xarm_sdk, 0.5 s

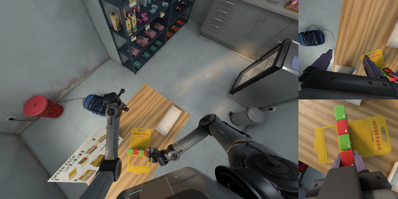R 114 30 101, 17 44 -88, 94 -35 0, 38. L 499 113 267, 8 -9 -99, -81 -59 -1, 94. Base. Head -17 69. Camera 213 -17 1010, 35 -11 -93, -30 -95 0
right.set_servo_cartesian([113.8, 29.7, 100.9, 179.9, -28.1, 69.4])
right.set_gripper_position(347)
left.set_servo_cartesian([498.8, 113.3, 266.9, -179.1, -6.8, -53.8])
left.set_gripper_position(850)
base.move(0.0, 0.0, 0.0)
head.move(-17.3, 68.7)

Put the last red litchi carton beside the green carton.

right.set_servo_cartesian([115.7, 36.2, 81.2, 179.8, -28.1, 69.4])
right.set_gripper_position(259)
base.move(0.0, 0.1, 0.0)
head.move(-17.4, 68.6)
